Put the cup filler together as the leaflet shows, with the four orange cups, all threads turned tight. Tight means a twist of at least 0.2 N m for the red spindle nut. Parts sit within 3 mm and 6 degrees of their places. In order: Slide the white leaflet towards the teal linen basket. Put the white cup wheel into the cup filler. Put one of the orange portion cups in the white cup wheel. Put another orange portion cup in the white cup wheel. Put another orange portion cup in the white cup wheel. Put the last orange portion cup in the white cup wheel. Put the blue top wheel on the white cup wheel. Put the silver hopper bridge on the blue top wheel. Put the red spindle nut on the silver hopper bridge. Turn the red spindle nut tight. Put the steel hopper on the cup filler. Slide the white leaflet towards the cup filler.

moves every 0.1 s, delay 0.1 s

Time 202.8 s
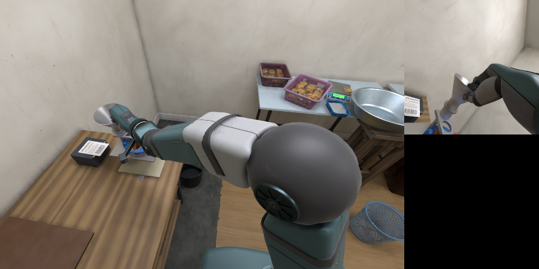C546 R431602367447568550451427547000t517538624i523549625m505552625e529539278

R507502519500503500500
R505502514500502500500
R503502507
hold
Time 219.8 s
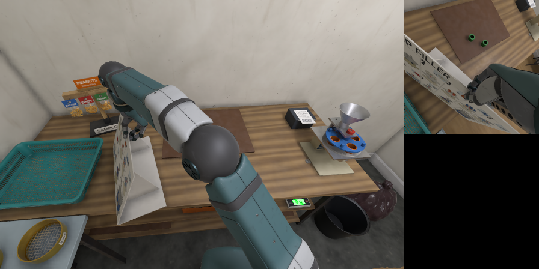C546 R436617362445580476574560531000t515541624i521552625m504553624e508560299

R502496497500492501500
R503496496500491500500
R503496495500491500500
R503497495500492500500
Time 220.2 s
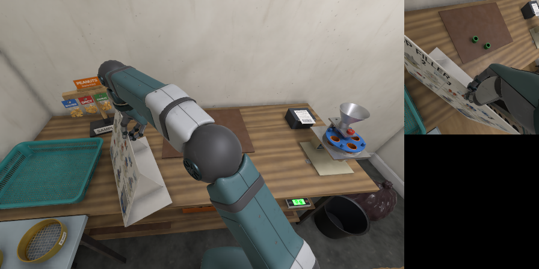C546 R436616361447580471570560539000t515541624i521552625m504553624e509559299

R505498496500493500500
R508498496500492500500
R510499496500490500500
R511499495500489500500
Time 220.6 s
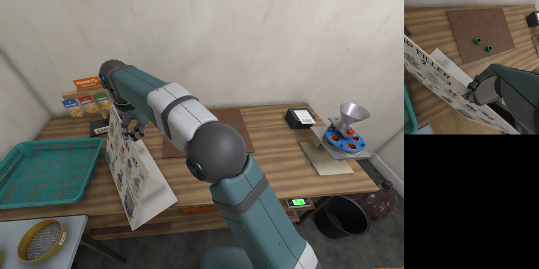C546 R438615358451580465565560547000t515541624i521552625m504553624e511557297

R512499495500488500500
R513499495500488500500
R513499496500489500500
R511499497500490500500
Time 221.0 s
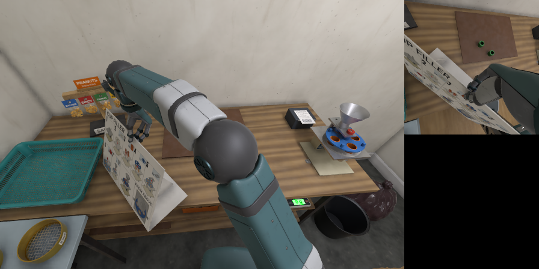C546 R443615356458580457556560557000t515541624i521552625m504553624e514554296

R511499497500491500500
R511499497500492500500
R513499497500491500500
R516499497500490500500
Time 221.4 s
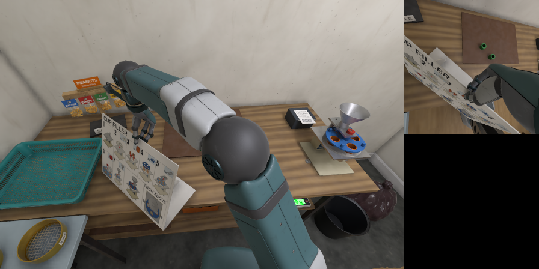C546 R449615355465580451547560565000t515541624i521552625m504553624e518550294

R519499498500489500500
R520499501500488500500
R520499502500487500500
R519499503500487500500
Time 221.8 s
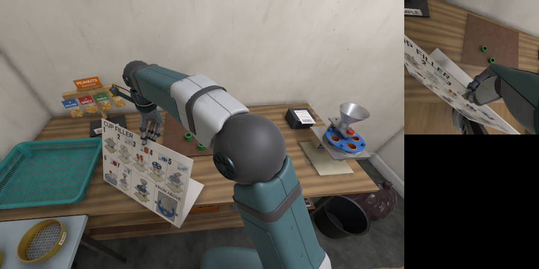C546 R457615354474580446535560572000t515541624i521552625m504553624e522548292

R517499502500488500500
R516500502499490500500m501491496
R513499502499492500500
R512499501500493500500
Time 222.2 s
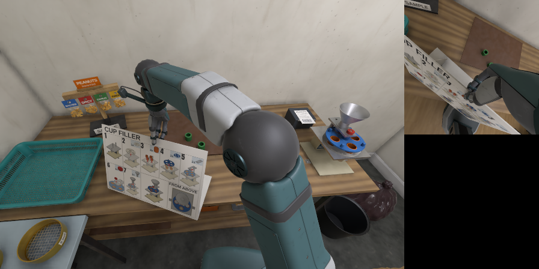C546 R464615355482580443524560576000t515541624i521552625m504553624e524547292

R508499500500495500500
hold
hold
hold
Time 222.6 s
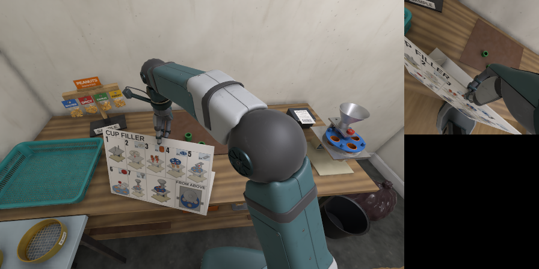C546 R467615355486580441518560578000t515541624i521552625m505553625e526546292

hold
R507499500500497500500
R514499501500495500500
R522499503500492500500
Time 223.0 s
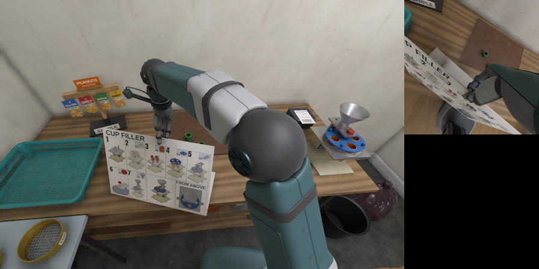C546 R469615355488580441516560578000t515541624i521552625m505553625e527545291

R528499505500490500500
R535499507499490500500
R541499507499490500500
R545499507500491500500
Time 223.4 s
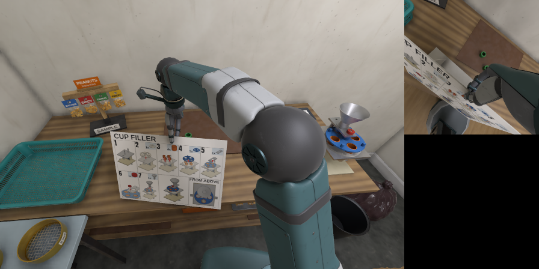C546 R480615358495580440507560580000t515541624i521552625m505553625e531544291

R547499506500492500500
R548499506500494500500
R548499506499496500500
R548499505499497500500
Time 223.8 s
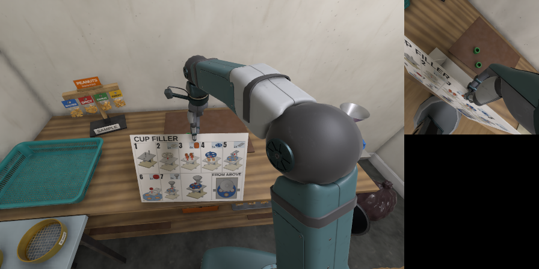C546 R499615361502580440498560580000t515541624i521552625m505553625e538541289

R547499504
R547499503500498500500
R547499504500498500500
R546499504500498500500
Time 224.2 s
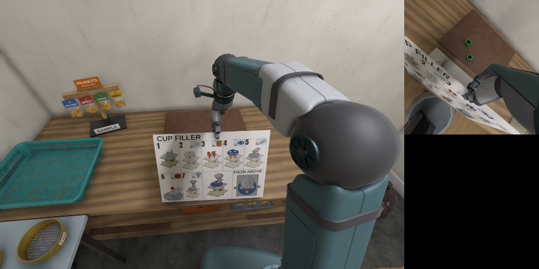C546 R520615363504580440495560580000t515541624i521552625m505553625e545539287

R543499503499498500500
R537499502
R531499502
R524499502
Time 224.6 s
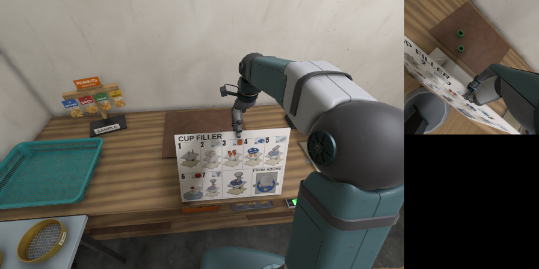C546 R538615364505580440493560579000t515541624i521552625m505553625e550539286

R518499502
R509500501
R503500500
hold
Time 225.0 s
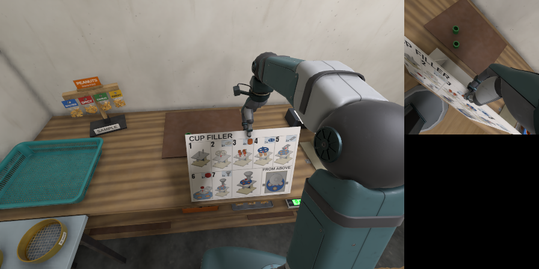C546 R546615365505580440493560579000t515540624i521552625m505553625e552539287

hold
R499500504
R499501507
R499502510
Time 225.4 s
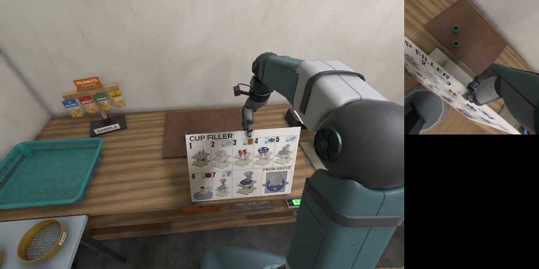C546 R546615366505580440493560579000t515541624i521552625m505553625e552539287

R499502512
R499503512
R499504512
R500504511
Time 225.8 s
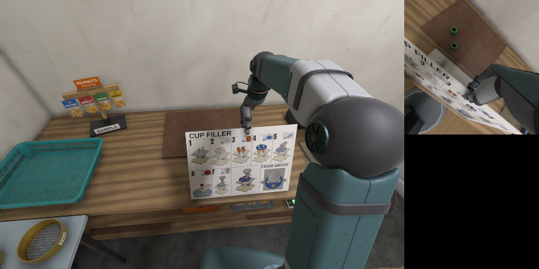C546 R545616370505580440493561579000t515541624i521552625m505553625e552541292

R500504510
R500504508
R499503505501500500500t504526488i499482492m500493497
Rt501509497i500494498m500498499
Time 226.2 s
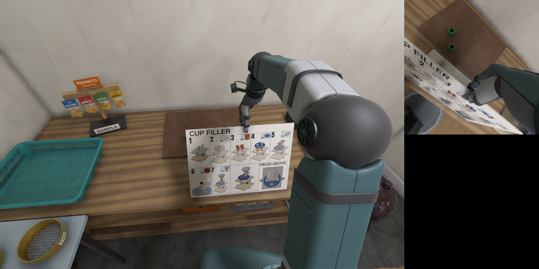C546 R545618375505580440493561579000t515541624i521552625m505553625e552543296

R500500500t500499500i501501500m500501500
Rt501497500i502503500m500503500
Rt500495500i500505500m500505500
R500500500t500487500i500515500m500512500
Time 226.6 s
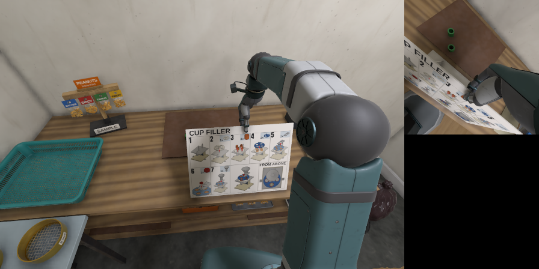C546 R545619375505580440493560580002t515538624i521555626m505555625e551543296

Rt500490500i500514499m499513500
Ri500508499m499507500
Ri500501500m499501500
Ri500498500
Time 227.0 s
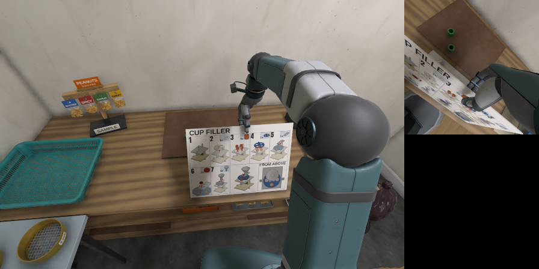C546 R545619375505580440493560580025t515528624i521568625m505568625e551543296

hold
Ri500499500
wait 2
R500495502
R500491505t500493500i500506500m500507500
R499488507t500481500i500518500m500518500
